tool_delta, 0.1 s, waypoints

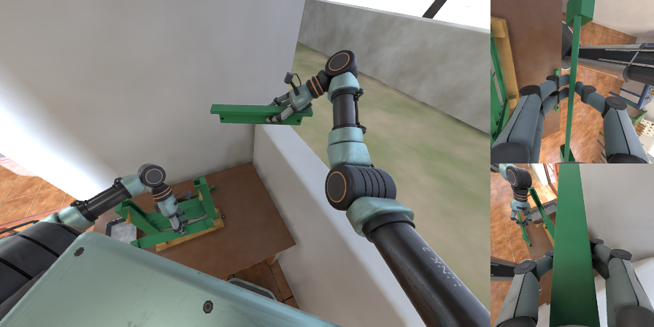R 84 331 488, -75 66 7, 8 -1 100, 14, tips 0 -15 145, 12 16 146, -12 16 145. L -232 622 203, 28 85 -44, 32 -52 -79, 2, tips 0 10 145, 12 -9 146, -12 -9 146. Base. Head 17 50. Camera 979, 0 77 64, 100 0 0

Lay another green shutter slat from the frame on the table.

R500499499500500500486t500518492i500482491m500485494 L473482574503505501498t500480490i500514493m500517492 B500499500 E496501
